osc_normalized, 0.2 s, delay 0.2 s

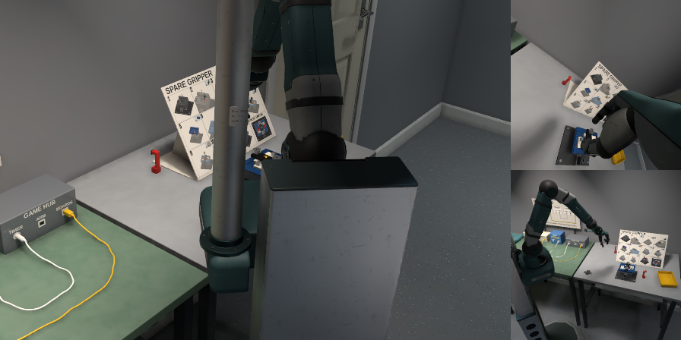R 578 57 296, 6 -16 -99, 95 32 1, 20, tips 15 22 125, 15 72 126, 6 43 74. Base. Camera -978 304 1017, 86 -16 -49, -15 -99 6

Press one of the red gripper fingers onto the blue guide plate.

[-0.002, -0.007, 0.000, 0.000, 0.000, 0.000, 0.59, 0.000, 0.000, 0.000, 0.000, 0.000, 0.000, 0.000, 0.000, 0.000, 0.022, 0.001, 0.100]
